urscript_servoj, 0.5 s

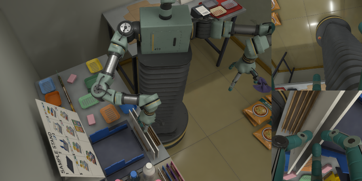R joints 68 28 -79 108 112 -132 -172, 469 -136 132, 8 -17 -98, 43 -88 19, 18, tips 0 -17 147, 14 8 147, -15 8 146. L joints 113 73 -86 124 -121 137 -41, 344 361 378, 0 0 -100, 72 -70 -1, 142, tips 0 82 147, 71 -41 147, -71 -41 147. Torso joints 453. Base. Camera 1125 -155 1419, -58 -2 -82, 3 100 -4
servoj([1.1799, 0.4854, -1.3714, 1.8772, 1.9616, -2.3017, -3.0050]) # right
rq_move(223) # right
set_thumb([0.000, -0.017, 0.147]) # right
set_index([0.014, 0.008, 0.147]) # right
set_middle([-0.015, 0.008, 0.146]) # right
servoj([1.9730, 1.2685, -1.5015, 2.1659, -2.1142, 2.3951, -0.7193]) # left
rq_move(0) # left
set_thumb([0.000, 0.082, 0.147]) # left
set_index([0.071, -0.041, 0.147]) # left
set_middle([-0.071, -0.041, 0.147]) # left
set_torso([0.453])
set_base([0.000, 0.000, 0.0000])

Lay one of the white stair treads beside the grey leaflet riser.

servoj([1.0078, 0.4532, -1.2184, 1.8444, 1.9029, -2.4457, -3.0034]) # right
set_index([0.014, 0.009, 0.146]) # right
set_base([0.000, 0.000, 0.0001])
